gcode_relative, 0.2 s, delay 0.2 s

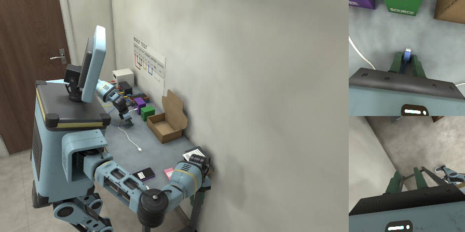R 421 -501 966, -7 -26 -96, -96 27 0, 36. L 438 318 865, 34 -4 -94, -11 -99 0, 27. Base. Camera -75 -969 1907, 47 67 -57, 85 -52 7

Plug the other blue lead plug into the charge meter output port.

T2 G91 G1 X0.0 Y0.0 Z0.0 A0.0 B0.0 C0.0 S1.8
